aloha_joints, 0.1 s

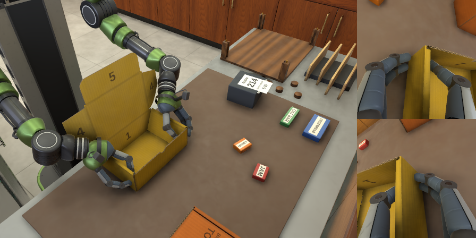R joints -6 -5 77 84 -52 32, 549 -50 49, 71 31 -63, 12 -94 -32, 5, tips 0 -15 144, 12 4 143, -12 11 146. L joints 12 -12 86 78 -57 39, 524 182 54, 72 -14 -68, 13 -94 33, 31, tips 0 28 145, 12 -19 144, -12 -23 145. Torso joints 725. Base. Camera 995 -258 733, -54 49 -68, 67 74 0
[0.209, -0.209, 1.507, 1.367, -0.995, 0.683, 0.25, 0.000, 0.028, 0.145, 0.012, -0.019, 0.144, -0.012, -0.023, 0.145, -0.112, -0.085, 1.339, 1.459, -0.906, 0.561, 0.04, 0.000, -0.015, 0.144, 0.012, 0.004, 0.143, -0.012, 0.011, 0.146, 0.725, 0.000, 0.000, 0.000]

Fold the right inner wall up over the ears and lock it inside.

[0.207, -0.209, 1.513, 1.347, -1.000, 0.704, 0.22, 0.000, 0.025, 0.144, 0.012, -0.019, 0.144, -0.012, -0.023, 0.145, -0.109, -0.084, 1.339, 1.460, -0.909, 0.561, 0.00, 0.000, 0.005, 0.135, 0.012, -0.015, 0.131, -0.012, 0.002, 0.142, 0.725, 0.000, 0.000, -0.001]
